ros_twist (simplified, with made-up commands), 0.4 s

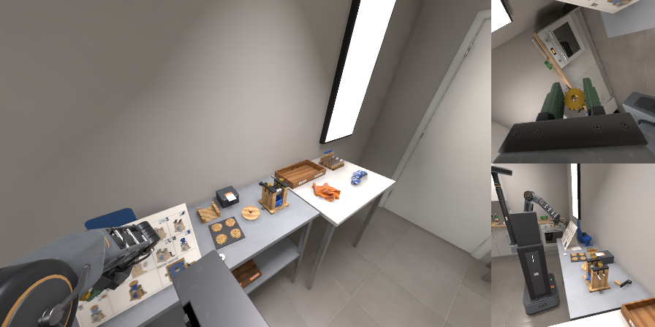R 68 -347 263, 83 -16 -54, -45 38 -81, 33. Base. Head -130 29. Camera -120 97 771, -56 -67 -49, -77 64 0

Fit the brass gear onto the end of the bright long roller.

twist: {linear: {x: -0.001, y: -0.001, z: 0.000}, angular: {x: 0.00, y: 0.00, z: 0.00}}
gripper: {position: 0.001}
cmd_vel: {linear: {x: -0.150, y: -0.006}, angular: {z: 0.193}}
head: {pan: 0.00, tilt: 0.00}
